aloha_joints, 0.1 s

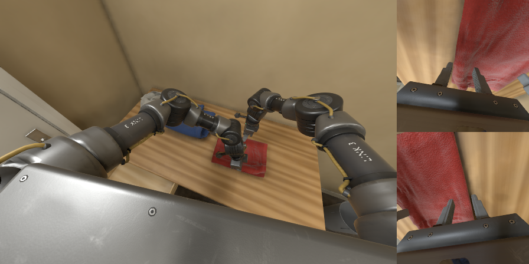R joints 79 5 -123 47 -61 18 56, 598 -173 846, -11 1 -99, 98 -14 -11, 41. L joints 71 -10 -113 79 -46 -16 78, 412 -151 850, 4 -35 -94, 99 -10 8, 47. Torso joints 851. Base. Head 12 56. Camera 120 14 1534, 55 12 -83, 21 -98 0
[1.245, -0.176, -1.964, 1.385, -0.811, -0.283, 1.356, 0.43, 1.373, 0.090, -2.143, 0.822, -1.056, 0.321, 0.980, 0.37, 0.851, 0.000, 0.000, 0.000, 0.209, 0.979]

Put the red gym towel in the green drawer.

[1.241, -0.208, -1.975, 1.347, -0.844, -0.278, 1.366, 0.43, 1.362, 0.083, -2.150, 0.800, -1.049, 0.326, 0.972, 0.37, 0.851, 0.000, 0.000, -0.001, 0.211, 0.976]
